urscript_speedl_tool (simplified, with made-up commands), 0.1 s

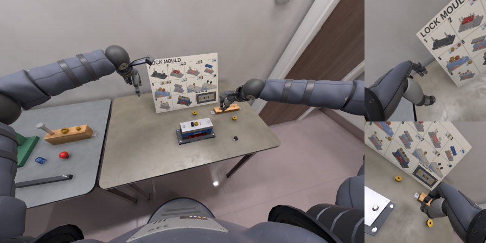R 216 458 465, -1 100 0, -24 0 97, 0, tips 14 41 124, 17 52 125, 7 44 71, -10 40 62, -21 40 56. L -222 370 520, 0 100 0, 24 0 -97, 67, tips 15 -6 124, 24 -88 125, 7 -88 125, -10 -40 66, -22 -39 60. Camera 563, 0 77 63, 100 0 0

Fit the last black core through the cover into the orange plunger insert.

right: speedl(in_tool([-0.060, -0.109, 0.043, -0.02, 0.55, 0.04]), a=5)
right: rq_move(201)
right: set_thumb([-0.003, -0.050, 0.003])
right: set_index([-0.007, 0.045, -0.001])
right: set_middle([0.000, 0.000, 0.000])
right: set_ring([0.000, 0.000, 0.000])
right: set_little([0.000, 0.000, 0.000])
left: speedl(in_tool([0.000, 0.000, 0.000, 0.00, 0.00, 0.00]), a=5)
left: rq_move(77)
left: set_thumb([0.000, 0.000, 0.000])
left: set_index([0.000, 0.000, 0.000])
left: set_middle([0.000, 0.000, 0.000])
left: set_ring([0.000, 0.000, 0.000])
left: set_little([0.000, 0.000, 0.000])
